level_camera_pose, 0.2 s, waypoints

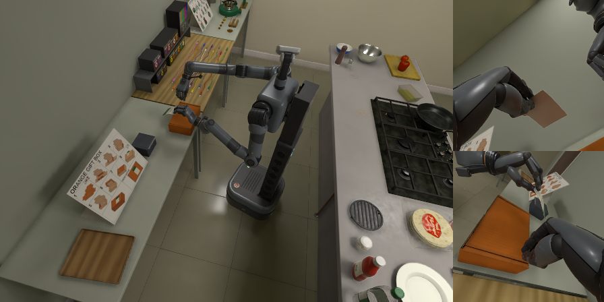R -218 1179 1400, -5 99 -9, -46 -10 -88, 0, tips 16 41 123, 24 52 125, 6 52 124, -13 52 121. L -237 1114 1203, -92 22 31, 21 97 -9, 0, tips 17 -42 122, 24 -54 124, 6 -54 124, -13 -48 120. Base. Camera 2161, 6 78 62, 100 -7 0
R445795600495599491454490412000t500500500i500500500m500500500r500500500 L441779551408522531521597491000t500500500i500500500m500500500r500500500 B500500500

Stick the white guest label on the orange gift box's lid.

Rt501502499i500497499 L450783564409533524532594491000t502489496i499508497m500505498
